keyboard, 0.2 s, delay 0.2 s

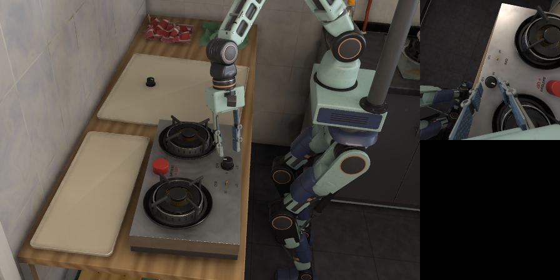R 95 834 1016, 12 96 -26, -89 -1 -46, 42. Base. Camera 1785, 3 62 78, 100 -5 0

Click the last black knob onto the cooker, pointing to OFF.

> a22 r12 w43 e10
